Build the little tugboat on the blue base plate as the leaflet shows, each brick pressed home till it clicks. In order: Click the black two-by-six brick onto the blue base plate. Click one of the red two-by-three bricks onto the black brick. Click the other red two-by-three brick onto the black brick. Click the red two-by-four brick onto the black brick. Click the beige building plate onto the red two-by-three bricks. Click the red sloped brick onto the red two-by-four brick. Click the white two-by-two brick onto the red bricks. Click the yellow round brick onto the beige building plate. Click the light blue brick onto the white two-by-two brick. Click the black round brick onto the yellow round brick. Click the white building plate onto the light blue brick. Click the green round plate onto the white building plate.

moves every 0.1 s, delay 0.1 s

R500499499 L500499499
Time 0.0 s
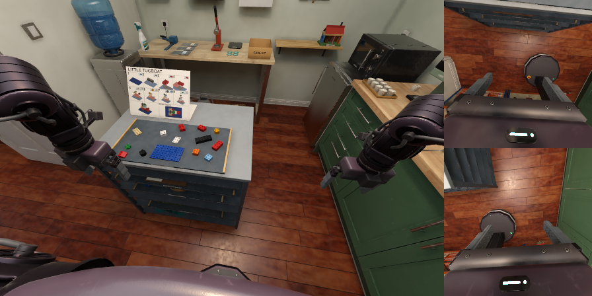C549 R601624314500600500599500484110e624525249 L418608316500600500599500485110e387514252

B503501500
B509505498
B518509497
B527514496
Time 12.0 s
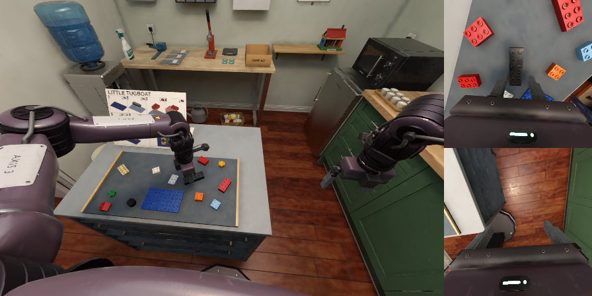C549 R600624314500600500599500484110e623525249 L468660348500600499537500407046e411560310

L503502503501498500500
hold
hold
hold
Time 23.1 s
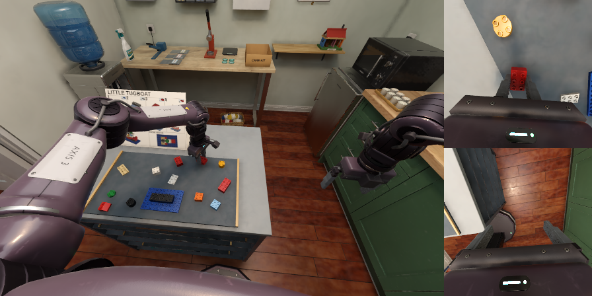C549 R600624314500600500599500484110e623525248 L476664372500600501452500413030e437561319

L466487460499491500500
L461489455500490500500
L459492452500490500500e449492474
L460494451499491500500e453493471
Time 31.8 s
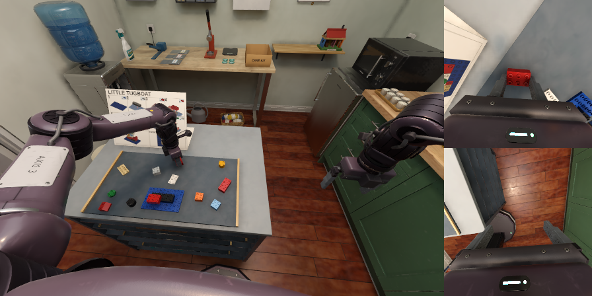C549 R601624314500600500599500484110e624525248 L447668373500600500548500412047e418564313

L500498498500499500490
L499491498500494500490
L498483495500488500500e496491499
L496478484500482500500
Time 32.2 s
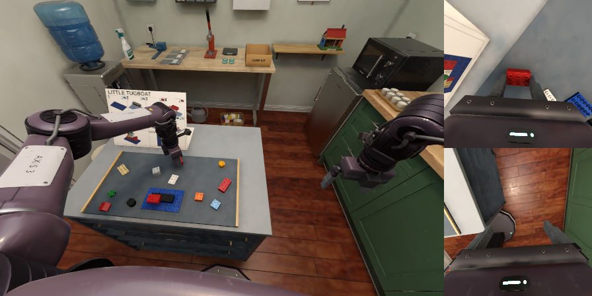C549 R601624314500600500599500484110e624525248 L447666373500600500554500416046e417564312

L492477472500478500500
L488479461500476500500
L486482453499476500500
L485487449499476499500
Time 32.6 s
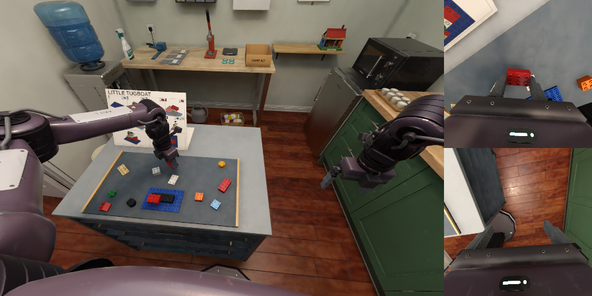C549 R601624314500600500599500484110e624525248 L443657359500600501579501439046e404560305

L486491449499476499500
L487495452499476500500e474498472
L489498457500477500500
L491500466500480500500
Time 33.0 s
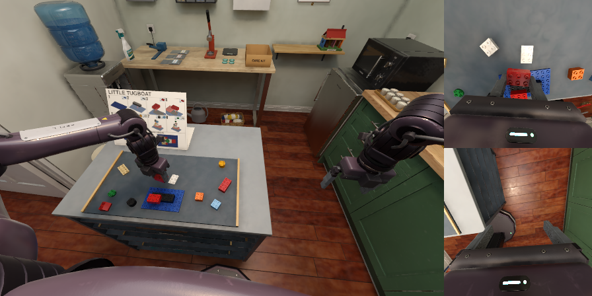C549 R601624314500600500599500484110e624525249 L437653338500600500596500472046e389559291

L493502475499485500500
L496503486499492500500
L498502494
hold
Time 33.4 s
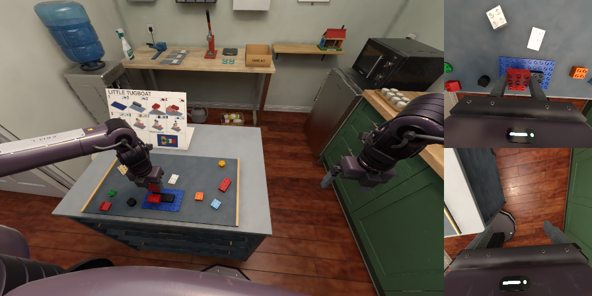C549 R601623314500600500599500484110e624525249 L434654329500600500600500490046e384559283

hold
hold
L500507498
L500514497
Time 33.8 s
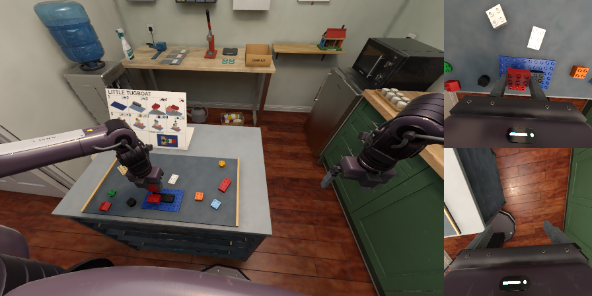C549 R601624314500600500599500484110e624525249 L434654329500600500599500490046e383559283

L500514498
L500510499
L500506497
L500503497
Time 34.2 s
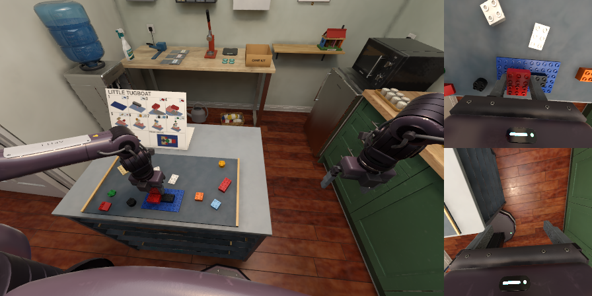C549 R601624314500600500599500484110e624525249 L434660328500600500599500490046e384561283

L501501497
L501500498
L499500499
L497500499
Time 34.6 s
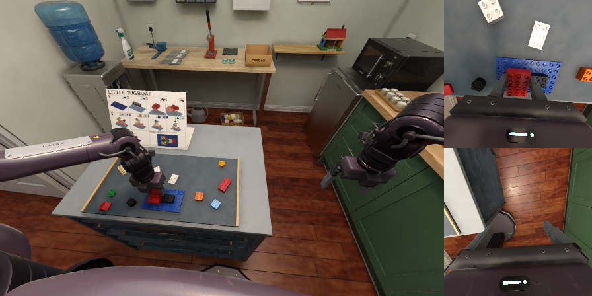C549 R601624314500600500599500484110e624525249 L435661328500600500599500490046e384561284

L499500499
L502500499
L501500500
L499500500
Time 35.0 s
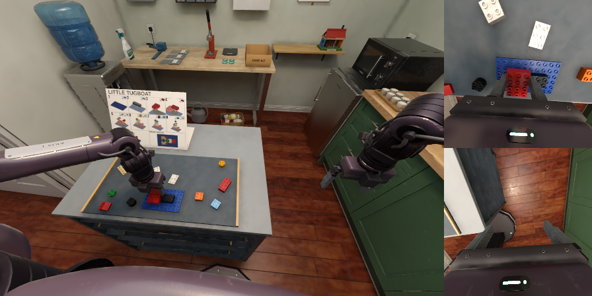C549 R601624314500600500599500484110e624525249 L435661328500600500599500490046e384561284

L499502500
L500504499
L500506499
L500507499
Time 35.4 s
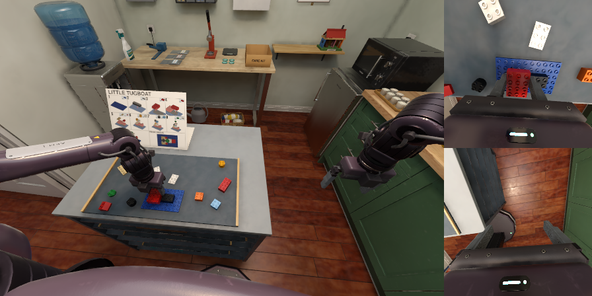C549 R601624314500600500599500484110e624525249 L434661328500600500599500490046e384561284

L500506499
hold
L500504499
L500502499
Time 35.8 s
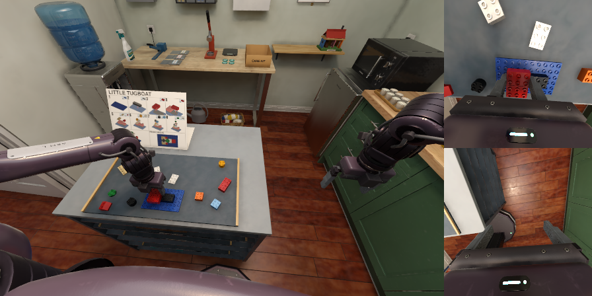C548 R601624315500600500599500484110e623525250 L434662329500600500599500490046e384562285

L500501499
hold
hold
L500501499500500500512
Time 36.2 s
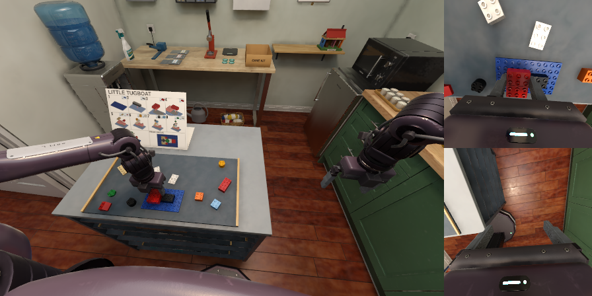C549 R601624314500600500599500484110e624525249 L434661328500600500599500490046e384562284

hold
hold
hold
hold
hold
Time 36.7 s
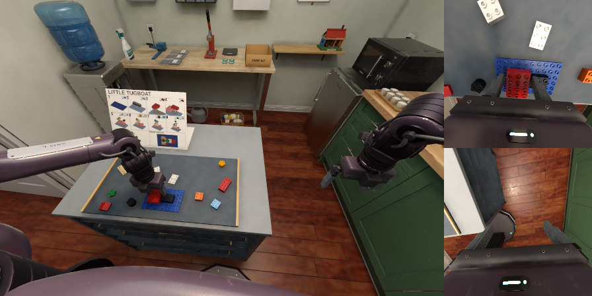C549 R601624314500600500599500484110e624525249 L434662328500600499599500490058e384562284

L500494499
L500486499
L508482500501501500487
L522483502500503500500e510495516
